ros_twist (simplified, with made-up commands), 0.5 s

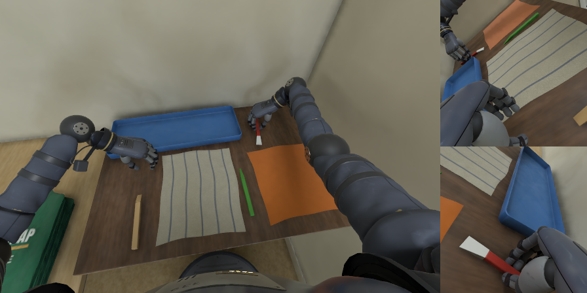R 654 -216 16, 0 1 -100, 8 100 1, 10, tips 15 34 125, 21 59 126, 4 59 125, -13 58 121, -28 54 109. L 463 232 60, 0 0 -100, -8 100 0, 36, tips 15 -22 124, 21 -72 126, 4 -73 126, -12 -73 122, -28 -75 109. Base. Head -5 53. Camera 124 -6 605, 60 -5 -80, -8 -100 0

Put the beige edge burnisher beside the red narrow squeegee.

right_twist: {linear: {x: -0.004, y: -0.001, z: 0.031}, angular: {x: 0.00, y: 0.00, z: 0.00}}
right_gripper: {position: 0.000}
right_thumb: {thumb_x: 0.000, thumb_y: 0.000, thumb_z: 0.000}
right_index: {index_x: 0.000, index_y: 0.000, index_z: 0.000}
right_middle: {middle_x: 0.000, middle_y: 0.000, middle_z: 0.000}
right_ring: {ring_x: 0.000, ring_y: 0.000, ring_z: 0.000}
right_little: {little_x: 0.000, little_y: 0.000, little_z: 0.000}
left_twist: {linear: {x: 0.000, y: 0.000, z: 0.000}, angular: {x: 0.00, y: 0.00, z: 0.00}}
left_gripper: {position: 0.036}
left_thumb: {thumb_x: 0.000, thumb_y: 0.000, thumb_z: 0.000}
left_index: {index_x: 0.000, index_y: 0.000, index_z: 0.000}
left_middle: {middle_x: 0.000, middle_y: 0.000, middle_z: 0.000}
left_ring: {ring_x: 0.000, ring_y: 0.000, ring_z: 0.000}
left_little: {little_x: 0.000, little_y: 0.000, little_z: 0.000}
cmd_vel: {linear: {x: 0.000, y: 0.000}, angular: {z: 0.000}}
head: {pan: 0.00, tilt: 0.00}
